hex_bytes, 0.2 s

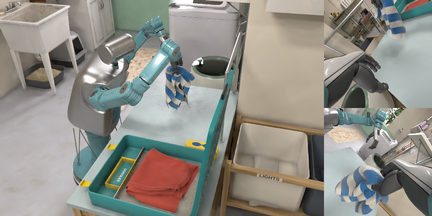R 54 780 1434, 12 99 7, 26 -10 96, 9, tips 15 36 123, 20 61 125, 4 59 125. L 3 871 1791, 0 100 0, -73 0 69, 50, tips 15 -14 125, 21 -79 126, 4 -79 126. Base. Camera 1893, -2 57 82, 100 4 0

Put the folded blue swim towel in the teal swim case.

82D78791D85D81B80BFE98008008008008008008067F27FF8008008008008008007B7800800800800800800800800800800800800
